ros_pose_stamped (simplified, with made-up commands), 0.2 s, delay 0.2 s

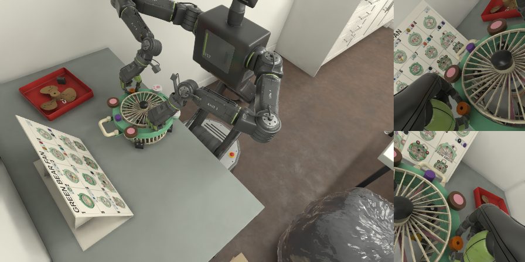R 446 -174 132, -2 -1 -100, 94 -34 -1, 16, tips 13 23 124, 16 64 125, 7 44 73, -9 40 64, -21 39 58. L 494 51 134, 0 -1 -100, -89 46 0, 11, tips 16 -30 124, 15 -69 125, 6 -43 71, -10 -40 63, -21 -39 57. Base. Camera 921 536 962, -50 -35 -79, -68 72 12
right_pose: {position: {x: 0.4455, y: -0.1741, z: 0.1320}, orientation: {x: -0.820, y: -0.573, z: 0.011, w: 0.001}}
right_gripper: {position: 0.0158}
right_thumb: {thumb_x: 0.0126, thumb_y: 0.0232, thumb_z: 0.1245}
right_index: {index_x: 0.0156, index_y: 0.0639, index_z: 0.1254}
right_middle: {middle_x: 0.0067, middle_y: 0.0440, middle_z: 0.0728}
right_ring: {ring_x: -0.0093, ring_y: 0.0398, ring_z: 0.0644}
right_little: {little_x: -0.0210, little_y: 0.0394, little_z: 0.0581}
left_pose: {position: {x: 0.4942, y: 0.0510, z: 0.1341}, orientation: {x: 0.520, y: -0.854, z: 0.002, w: 0.003}}
left_gripper: {position: 0.0113}
left_thumb: {thumb_x: 0.0156, thumb_y: -0.0297, thumb_z: 0.1243}
left_index: {index_x: 0.0153, index_y: -0.0687, index_z: 0.1251}
left_middle: {middle_x: 0.0061, middle_y: -0.0433, middle_z: 0.0715}
left_ring: {ring_x: -0.0096, ring_y: -0.0398, ring_z: 0.0635}
left_little: {little_x: -0.0213, little_y: -0.0391, little_z: 0.0571}
base: {forward: 0.0000, left: 0.0000, turn_left: 0.000}

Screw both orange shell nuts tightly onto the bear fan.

right_pose: {position: {x: 0.4445, y: -0.1767, z: 0.1314}, orientation: {x: -0.588, y: -0.809, z: 0.008, w: 0.004}}
right_gripper: {position: 0.0000}
right_thumb: {thumb_x: 0.0146, thumb_y: 0.0312, thumb_z: 0.1245}
right_index: {index_x: 0.0162, index_y: 0.0591, index_z: 0.1255}
right_middle: {middle_x: 0.0057, middle_y: 0.0439, middle_z: 0.0748}
right_ring: {ring_x: -0.0103, ring_y: 0.0398, ring_z: 0.0664}
right_little: {little_x: -0.0210, little_y: 0.0393, little_z: 0.0601}
left_pose: {position: {x: 0.4945, y: 0.0485, z: 0.1339}, orientation: {x: 0.770, y: -0.638, z: 0.001, w: 0.000}}
left_gripper: {position: 0.0063}
left_thumb: {thumb_x: 0.0156, thumb_y: -0.0347, thumb_z: 0.1243}
left_index: {index_x: 0.0153, index_y: -0.0696, index_z: 0.1253}
left_middle: {middle_x: 0.0061, middle_y: -0.0433, middle_z: 0.0745}
left_ring: {ring_x: -0.0096, ring_y: -0.0398, ring_z: 0.0665}
left_little: {little_x: -0.0213, little_y: -0.0391, little_z: 0.0591}
base: {forward: 0.0000, left: 0.0001, turn_left: 0.000}
